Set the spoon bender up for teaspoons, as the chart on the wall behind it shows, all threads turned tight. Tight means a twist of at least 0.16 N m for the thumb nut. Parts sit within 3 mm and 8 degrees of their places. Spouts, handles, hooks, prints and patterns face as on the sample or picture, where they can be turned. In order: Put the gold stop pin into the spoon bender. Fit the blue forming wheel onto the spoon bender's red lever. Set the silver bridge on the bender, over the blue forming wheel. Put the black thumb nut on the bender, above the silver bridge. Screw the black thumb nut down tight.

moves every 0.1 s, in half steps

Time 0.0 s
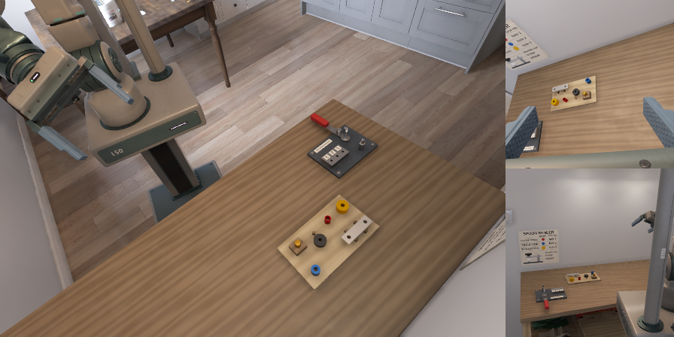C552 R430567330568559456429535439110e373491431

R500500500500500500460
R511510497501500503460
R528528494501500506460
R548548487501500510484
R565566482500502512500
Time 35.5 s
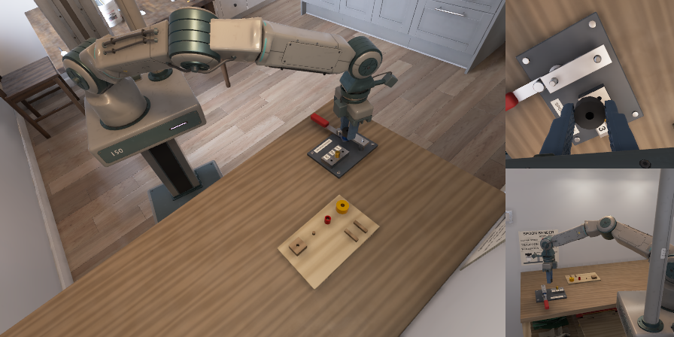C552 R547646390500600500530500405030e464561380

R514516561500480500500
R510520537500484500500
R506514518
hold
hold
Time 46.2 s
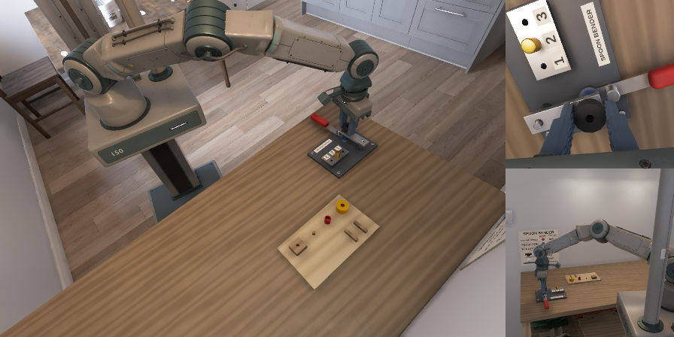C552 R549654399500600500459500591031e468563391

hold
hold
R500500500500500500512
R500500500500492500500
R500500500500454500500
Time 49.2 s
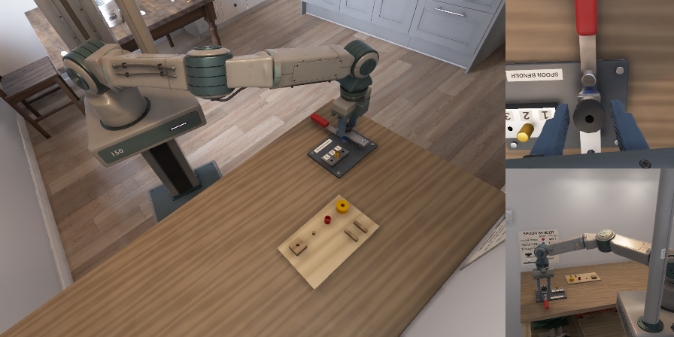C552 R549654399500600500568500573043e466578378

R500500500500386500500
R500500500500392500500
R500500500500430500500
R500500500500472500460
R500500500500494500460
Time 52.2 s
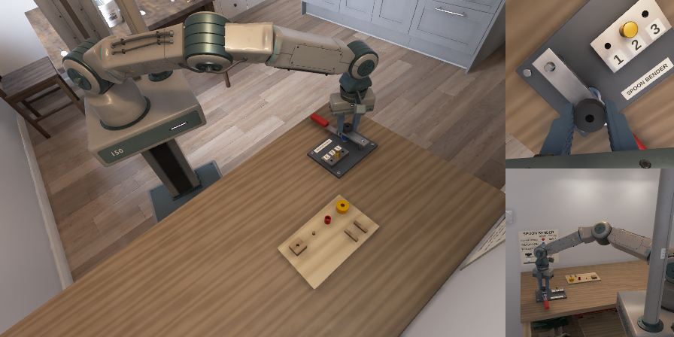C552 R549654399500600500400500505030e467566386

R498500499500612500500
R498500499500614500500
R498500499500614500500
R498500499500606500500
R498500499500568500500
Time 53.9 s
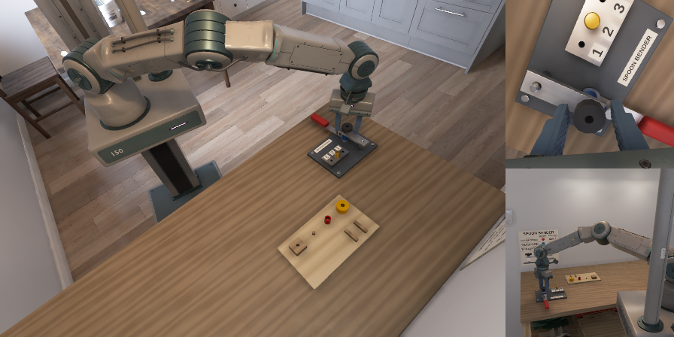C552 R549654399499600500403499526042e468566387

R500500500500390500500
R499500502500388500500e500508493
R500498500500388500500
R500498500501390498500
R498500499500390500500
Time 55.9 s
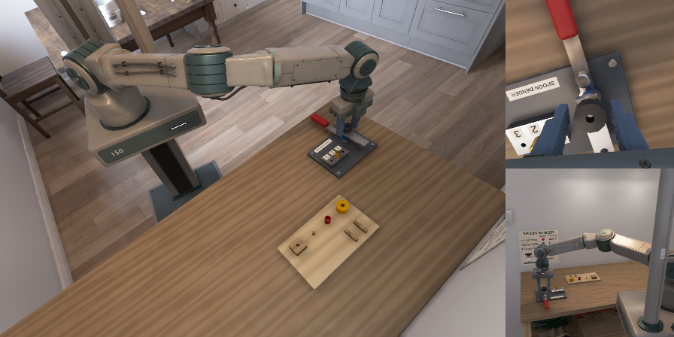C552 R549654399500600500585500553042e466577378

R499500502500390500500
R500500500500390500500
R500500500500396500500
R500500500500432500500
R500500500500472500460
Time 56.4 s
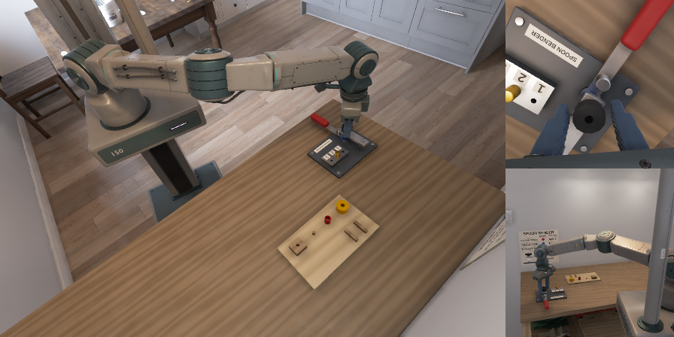C552 R549654399500600500523500597042e466579377

R500498500500496500460
R500498500500508500469
R500498500500546500500
R500498500500586500500
R500498500500608500500
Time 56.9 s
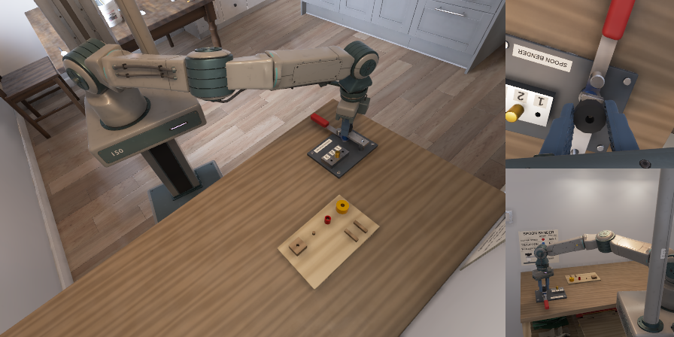C552 R549654399500600500558500582031e466579378

R500498500500612500500
R500498500500614500500
R500498500500614500500
R500498500500614500500
R500498500500612500500
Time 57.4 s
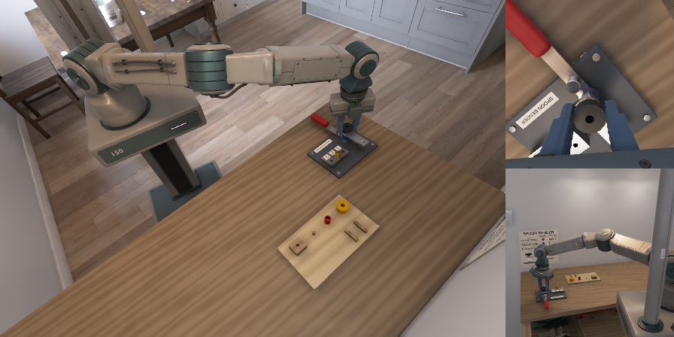C552 R549654399499600500600501494031e466576379

R500498500500612500500
R498498499500614500500
R498498499500614500500
R498498499500612500500
R497498501500612500500
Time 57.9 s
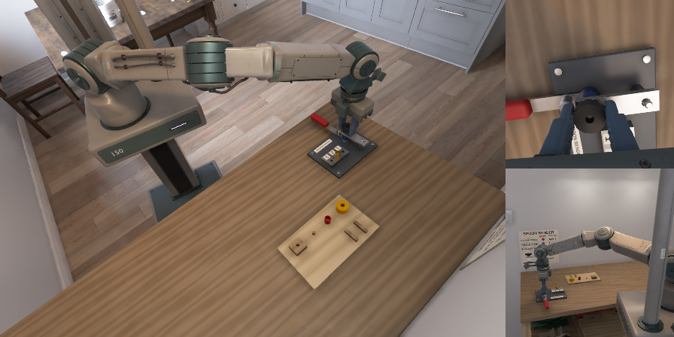C552 R549655399500600500549500413031e466574380

R497498501500614500500
R497498501499614502500
R497498501499612502500
R497498501500612500500e505480515
R497500501500612500500
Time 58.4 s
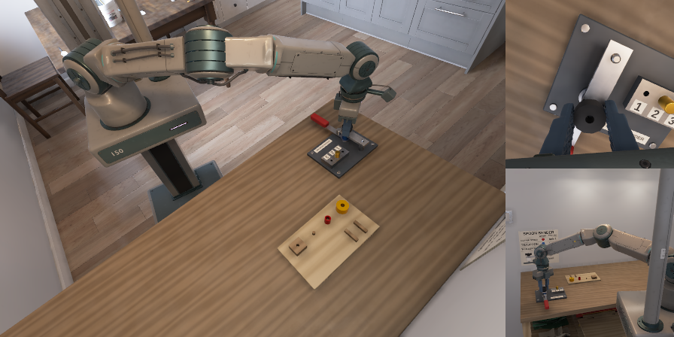C552 R549655399500600501452500412031e467570382

R497500501499614502500
R497500501499614502500
R497500501499612502500
R497500501499612502500
R497500501499612502500
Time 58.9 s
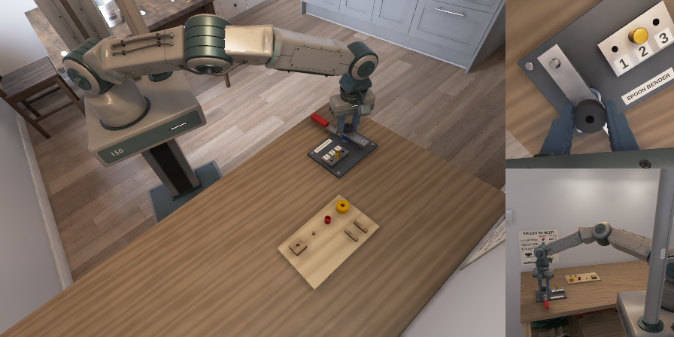C552 R549655399500600500400500494031e467567386

R497500501499614502500
R497500501499614502500
R499500502499612502500
R500500500500612500500
R500500500500606500500
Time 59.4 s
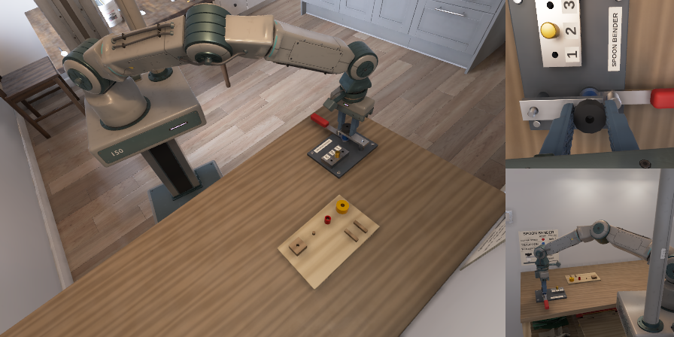C552 R549655399500600500441500581031e468564389

R500500500500568500500
R500498500500528500500
hold
hold
R500498500500498500512
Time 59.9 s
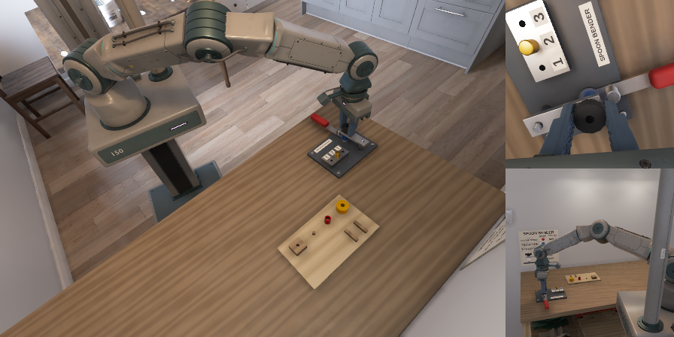C552 R549655399500600500459500591031e468564391

R500498500500490500500
R500500500500454500500
R498500499500414500500
R498500499500390500500
R499500502500386500500
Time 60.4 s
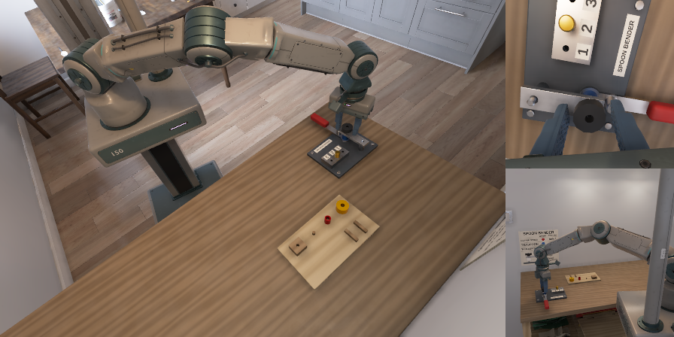C552 R549655399500600500414500551043e468565388

R500500500500386500500
R500500500500386500500
R500500500500384500500
R500500500500384500500
R500500500500386500500
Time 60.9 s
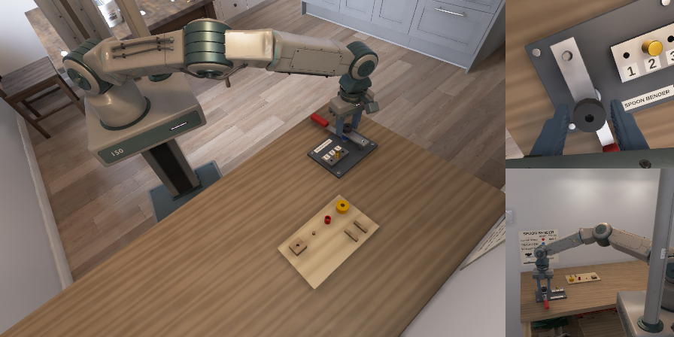C552 R549655399500600500408500462043e467568384

R500500500500386500500
R498500499500386500500
R500498500500386500500
R500498500500386500500
R500500500500386500500e500508496
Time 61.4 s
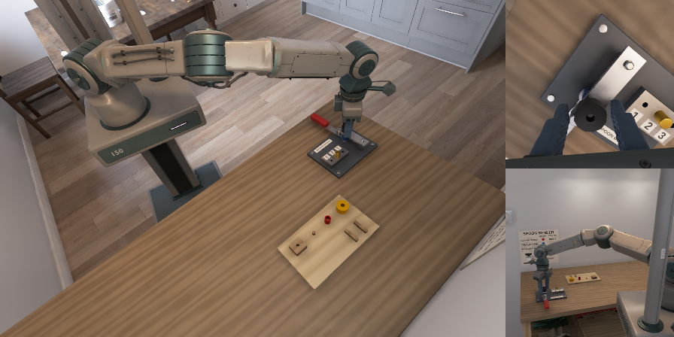C552 R549655399500600500494500400043e467572381

R498502499500386500500
R500500500500386500500
R500500500500386500500
R500498500500386500500
R499500502500384500500
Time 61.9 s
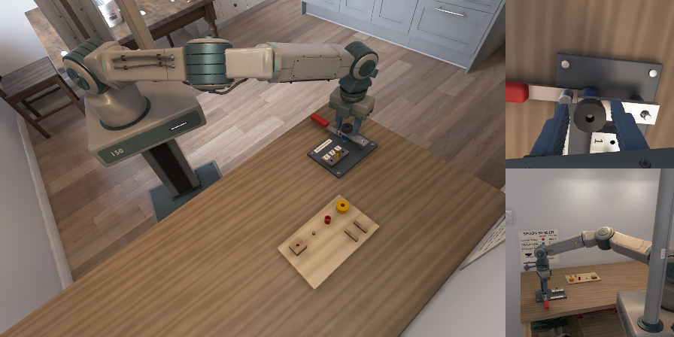C552 R549655399500600500582500443043e466574380

R499500502500384500500
R500500500500386500500
R498500499500386500500
R498500499500386500500
R500500500499386502500
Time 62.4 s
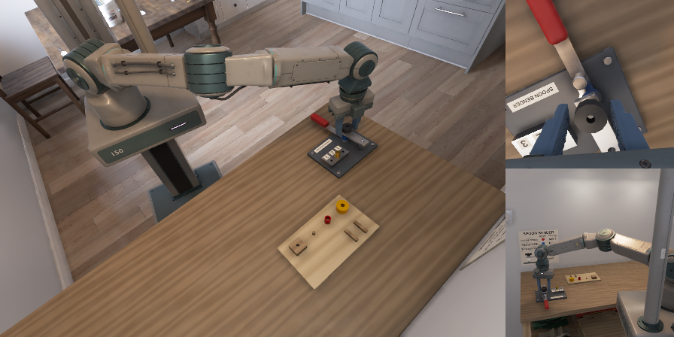C552 R549655399500600500591500540043e466577378

R502498501499386502500
R502498501500386500500
R498500499502386501500
R498500499500392500500
R500500500500430500500
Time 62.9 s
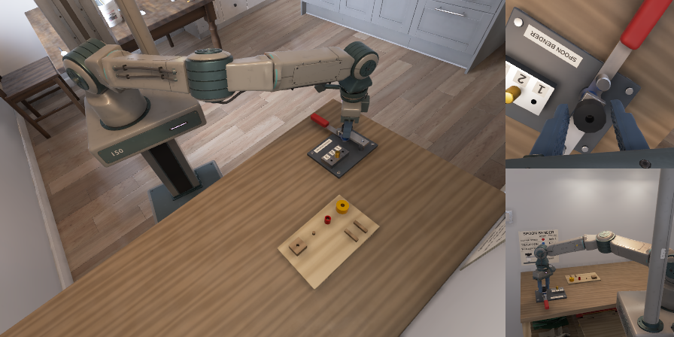C552 R549655399500600500525500597043e466579377

R499500502500472500460
R500500500500496500460
R500500500500508500461
R500498500500546500500
R500500500500588500500
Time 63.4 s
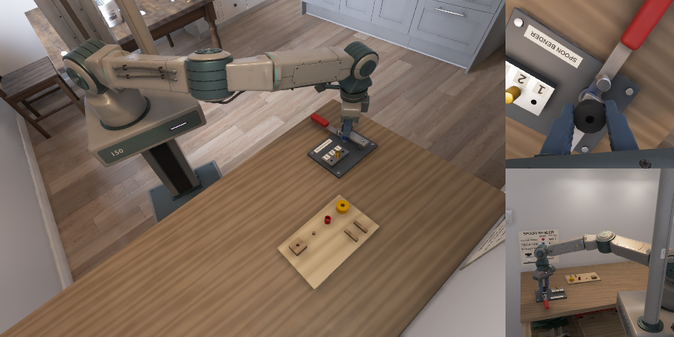C552 R549655399500600500533500594030e466579377

R500500500500612500500
R500500500500616500500
R500500500500616500500
R500500500500616500500
R500500500500616500500
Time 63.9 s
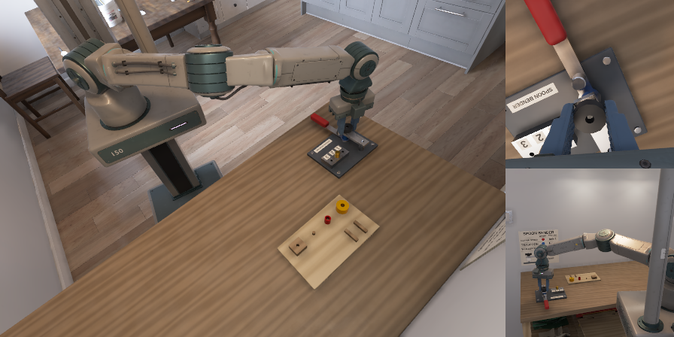C552 R549655399500600500598500520030e466577378

R500500500500616500500
R500500500500616500500
R498500499500618500500
R498500499500618500500
R498500499500616500500
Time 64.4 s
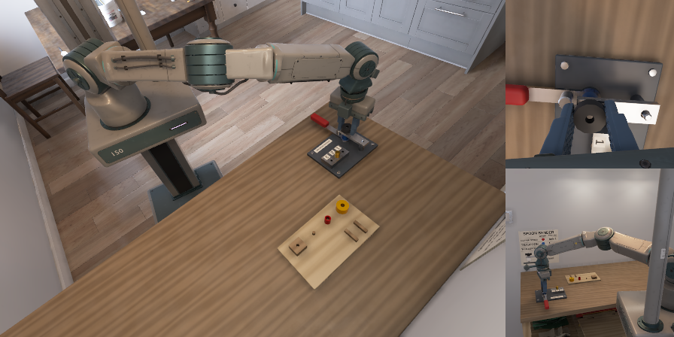C552 R549655399500600500567500426030e466574380

R497500501500616500500
R497500501499616502500
R497500501499616502500
R497500501500616500500
R497500501500616500500
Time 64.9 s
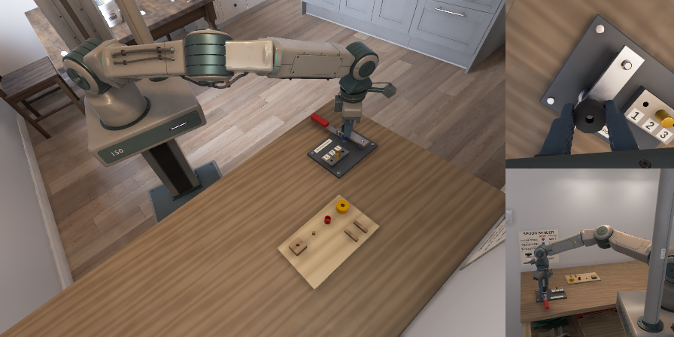C552 R550655399500600500480500402030e467572382

R497500501499616502500
R497500501500616500500
R497500501500616500500
R497500501499616502500e503482521
R497500501500614500500
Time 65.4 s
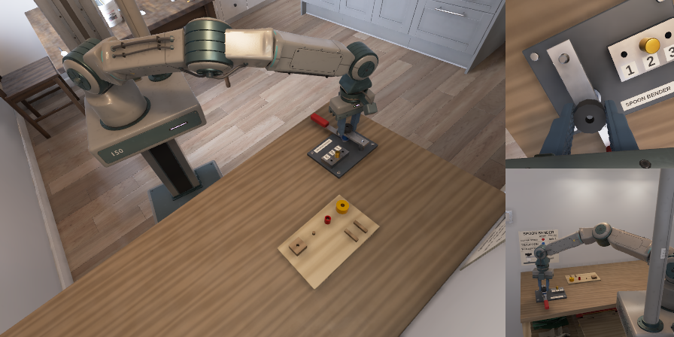C552 R549655399500600500403500477030e467568385

R497500501500602500500
R499500502500586500500
R499500502500568500500
R499500502500554500500
R499500502500542500500
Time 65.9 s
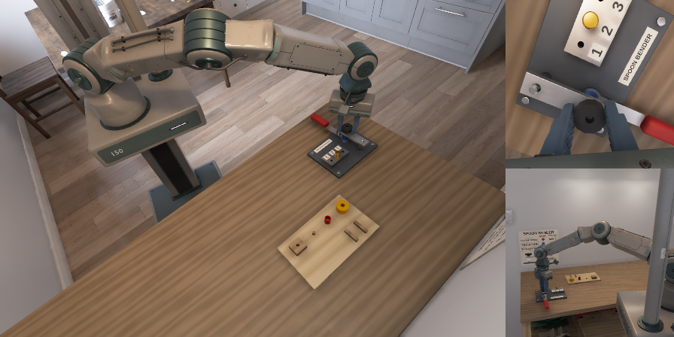C552 R549655399500600500407500538030e468565387

R499500502500532500500
R499500502500518500500
hold
hold
R500500500500522500500
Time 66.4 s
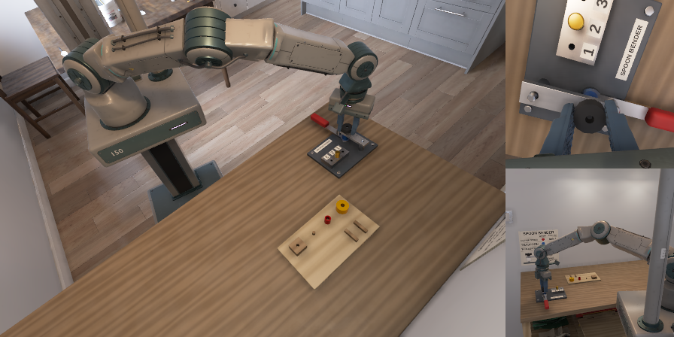C552 R549655399500600500415500552030e468565388

R500500500500538500500
R500500500500532500500
hold
hold
hold
R499500502500500500516
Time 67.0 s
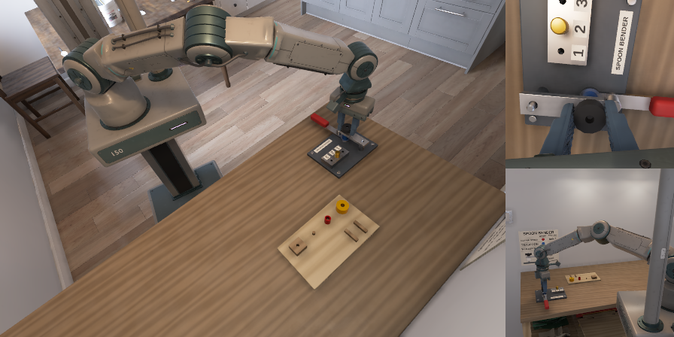C552 R549655399500600500425500566030e468565389

hold
hold
hold
R499492497
R501482498
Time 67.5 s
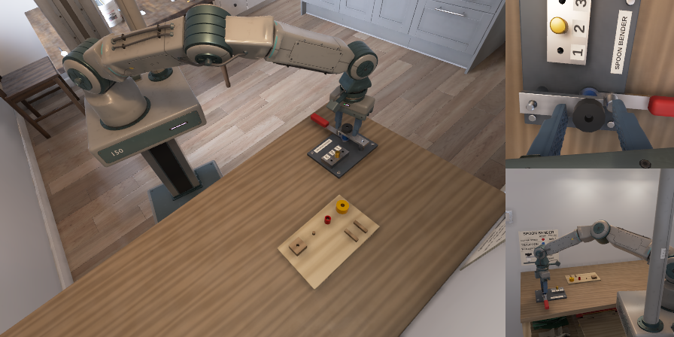C552 R549655399500600500425500566046e468564389

R498464499
R493446500
R483430501
R473424502
R469430504
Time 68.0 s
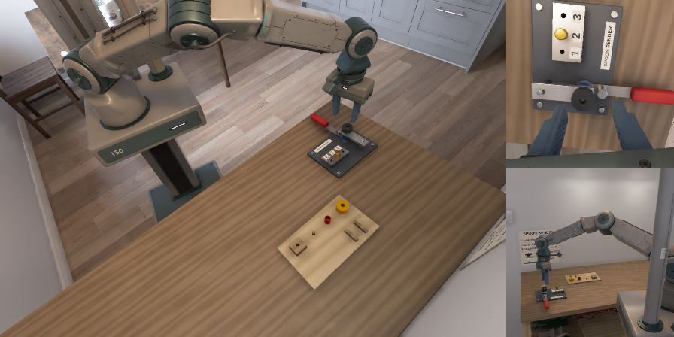C552 R546641400500600500425500566046e464553387

R472444504
R479464503
R490484501
hold
hold
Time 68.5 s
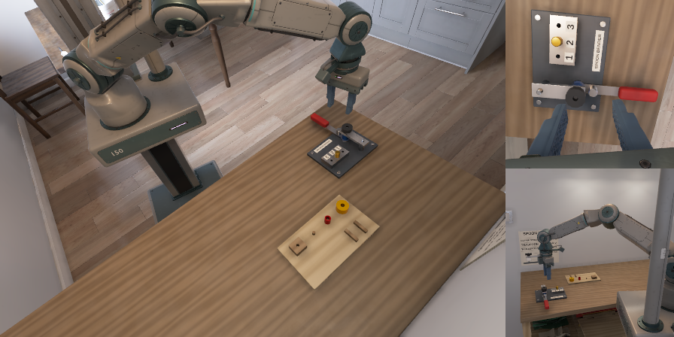C552 R542632400500600500425500566046e460545385

hold
hold
hold
hold
hold
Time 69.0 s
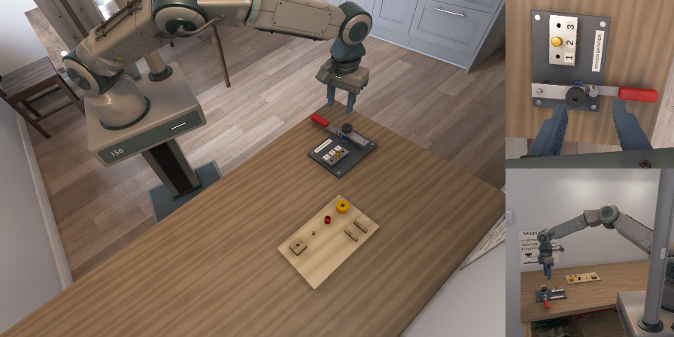C552 R542632400500600500425500566046e460545385

hold
hold
hold
hold
hold
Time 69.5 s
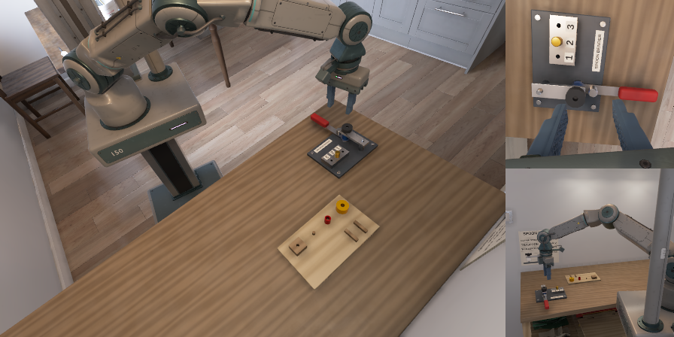C552 R542632400500600500425500566046e460545385

done
